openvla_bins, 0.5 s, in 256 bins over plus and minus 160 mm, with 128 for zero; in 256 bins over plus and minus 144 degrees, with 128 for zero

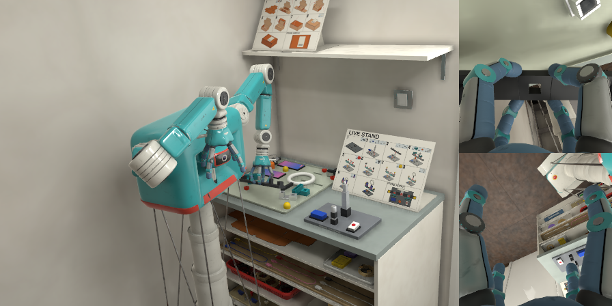R -22 40 1392, 11 93 34, 53 -34 78, 126, tips 0 -73 123, 72 0 123, 0 72 123, -72 0 123. L 149 137 2144, -3 100 3, 96 4 -26, 46, tips 0 29 122, 30 0 122, 0 -31 122, -31 0 122. Base. Camera 961, -11 -93 -34

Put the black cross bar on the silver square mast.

128 128 128 128 128 128 255 128 128 128 128 128 128 128 128 128 128 128 128 181 96 78 116 147 136 63 128 128 128 128 128 128 128 128 128 128 128 128 128 128 128
